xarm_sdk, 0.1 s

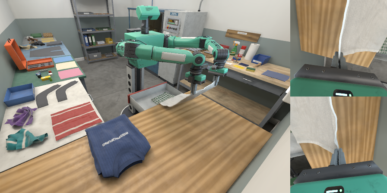R 752 -117 1110, 15 0 -99, 99 0 15, 3. L 756 136 1095, 16 0 -99, -99 1 -16, 3. Base. Camera 1130 -773 1555, -66 49 -58, 58 81 3
right.set_servo_cartesian([752.5, -116.5, 1110.2, 171.2, 0.2, 89.9])
right.set_gripper_position(22)
left.set_servo_cartesian([756.2, 135.6, 1095.4, -171.1, 0.1, -90.3])
left.set_gripper_position(25)
base.move(0.0, 0.0, 0.0)

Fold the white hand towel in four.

right.set_servo_cartesian([785.6, -116.8, 1099.0, 168.3, 0.5, 89.9])
right.set_gripper_position(5)
left.set_servo_cartesian([789.4, 136.2, 1085.1, -168.1, 0.3, -90.3])
left.set_gripper_position(5)
